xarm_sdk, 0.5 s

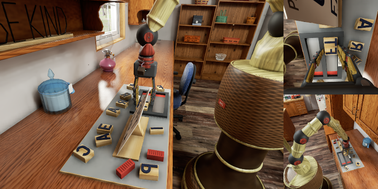R 597 27 48, 0 0 -100, 97 -24 0, 56. Camera 657 651 396, -7 -89 -45, -100 6 4
arm.set_servo_cartesian([596.5, 27.0, 47.7, -179.9, 0.1, 76.2])
arm.set_gripper_position(360)

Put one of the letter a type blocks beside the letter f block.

arm.set_servo_cartesian([610.8, 32.8, 76.8, -180.2, 0.1, 74.8])
arm.set_gripper_position(412)
